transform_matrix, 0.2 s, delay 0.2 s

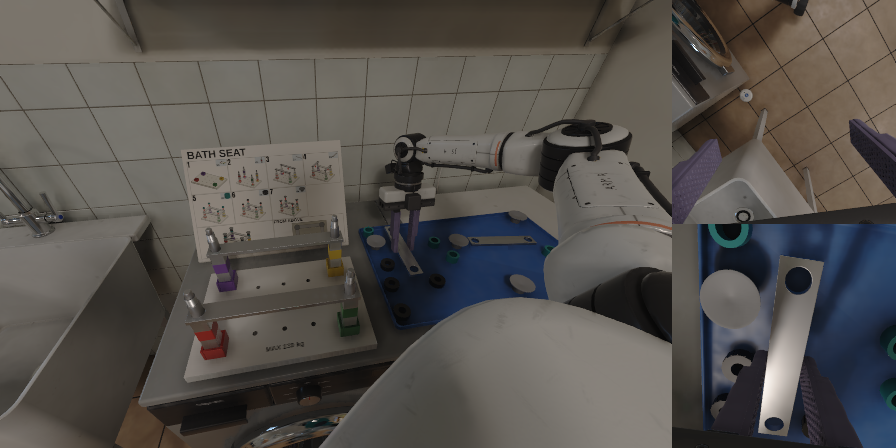R 371 -567 46, -16 12 -98, -58 -81 0, 33. L 400 239 286, 0 0 -100, -48 88 0, 128. Base. Head -46 37. Camera 131 -63 521, 56 -57 -60, -72 -70 0
right matrix: 0.797 -0.581 -0.165 0.371 -0.569 -0.814 0.120 -0.567 -0.204 -0.001 -0.979 0.046; gripper: 0.033
left matrix: -0.876 -0.482 -0.001 0.400 -0.482 0.876 -0.002 0.239 0.002 -0.001 -1.000 0.286; gripper: 0.128
base: 0.000 0.000 0.000
head: -0.799 0.648

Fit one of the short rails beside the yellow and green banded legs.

right matrix: 0.796 -0.582 -0.168 0.374 -0.568 -0.814 0.123 -0.525 -0.208 -0.003 -0.978 0.123; gripper: 0.024
left matrix: -0.876 -0.482 -0.001 0.400 -0.482 0.876 -0.002 0.240 0.002 -0.002 -1.000 0.285
